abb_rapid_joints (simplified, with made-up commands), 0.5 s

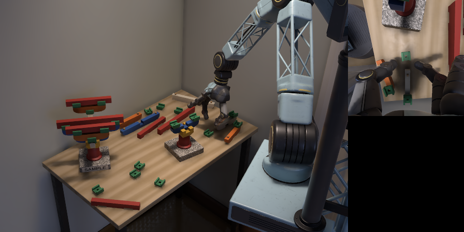R joints 71 40 28 115 -12 34 -12, 479 -389 91, 9 18 -98, 90 -43 1, 43, tips 0 -35 175, 30 122 160, 0 32 178, -30 125 157. Torso joints 469. Camera -102 1186 1226, 36 -74 -56, -89 -45 1
MoveAbsJ [70.7,39.9,28.0,115.0,-11.8,33.5,-12.4], v10, fine, tool0;
g_MoveTo 43.3;
Set_thumb [0.0,-34.6,175.4];
Set_index [30.3,121.8,159.6];
Set_middle [0.0,32.0,177.8];
Set_ring [-30.3,124.6,156.8];
Set_torso [469.2];

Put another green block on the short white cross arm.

MoveAbsJ [76.9,46.7,34.2,111.3,-10.5,38.3,-24.3], v60, fine, tool0;
g_MoveTo 43.1;
Set_index [30.3,125.6,155.9];
Set_middle [0.0,31.8,177.8];
